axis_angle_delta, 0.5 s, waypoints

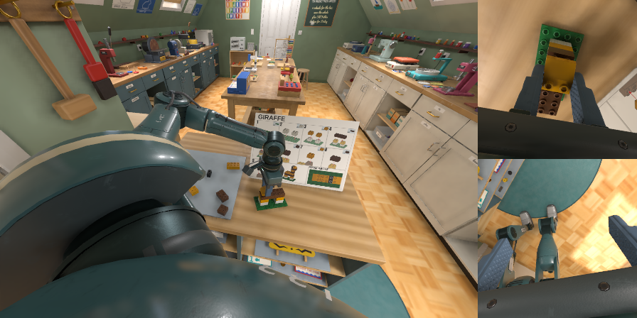R 379 -263 316, 0 0 -100, 0 -100 0, 110. L 403 290 92, 0 0 -100, 50 87 0, 30. Base. Head 50 41. Camera 83 65 574, 48 58 -66, 77 -64 0

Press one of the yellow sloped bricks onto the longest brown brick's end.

left position: 0.0 0.0 -1.5; gripper: 0.0
base: 0.0 0.0 0.0
head: -0.2 0.0
